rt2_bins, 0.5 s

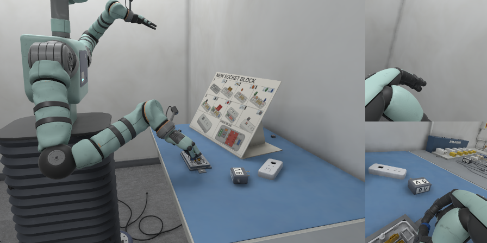R 447 -352 39, 49 20 -85, 38 -92 0, 0, tips 15 31 90, 17 45 92, 6 37 53. L 404 355 497, 84 -33 -42, -34 -94 7, 81, tips 13 10 103, 18 -89 104, 3 -89 105. Base. Camera 248 -1066 373, 21 94 -28, 98 -22 -1

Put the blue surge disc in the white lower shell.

0 137 133 127 128 127 58 255 128 128 128 128 128 128 128 128 128 128 128 128 128 128 128 0 128 128 128 128 128 128 128 128 128 128 128 128
